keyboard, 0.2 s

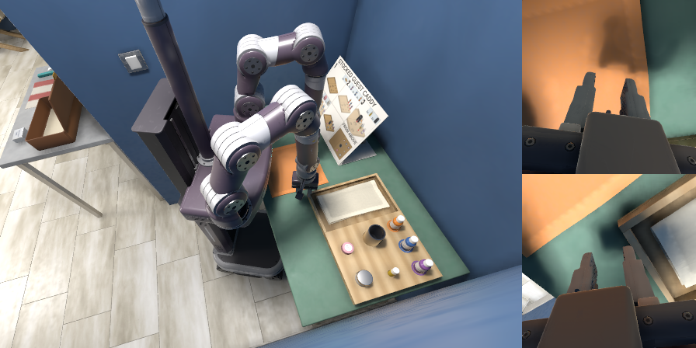R 107 904 489, 1 100 1, 99 -1 -15, 32. L 139 907 709, -1 100 0, 99 0 -15, 32. Base. Camera 973, -6 84 54, 100 7 0

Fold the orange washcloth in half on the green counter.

R> a1 L> a1 B -30 -20 5.7
